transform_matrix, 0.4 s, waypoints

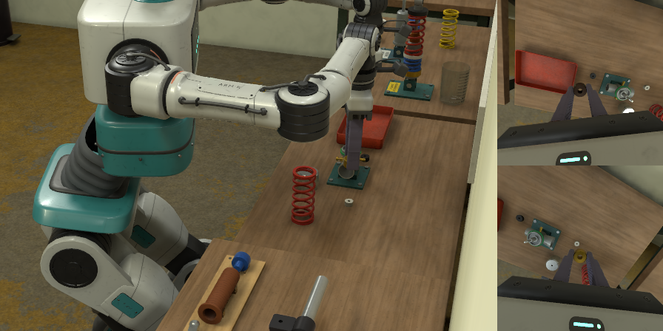R 465 -80 118, 0 0 -100, 0 -100 0, 31. L 515 175 112, 0 -1 -100, 8 -100 1, 32. Base. Camera 249 -1573 932, 0 87 -49, 100 0 0
right matrix: 1.000 0.001 -0.002 0.465 0.001 -1.000 -0.004 -0.080 -0.002 0.004 -1.000 0.118; gripper: 0.031
left matrix: 0.997 0.078 -0.004 0.515 0.078 -0.997 -0.006 0.175 -0.004 0.006 -1.000 0.112; gripper: 0.032
base: 0.000 0.000 0.000

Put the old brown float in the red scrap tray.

right matrix: 1.000 0.001 0.002 0.476 0.001 -1.000 0.001 0.013 0.002 -0.001 -1.000 0.143; gripper: 0.029
left matrix: 0.997 0.078 0.000 0.539 0.078 -0.997 -0.003 0.263 0.000 0.003 -1.000 0.077; gripper: 0.030
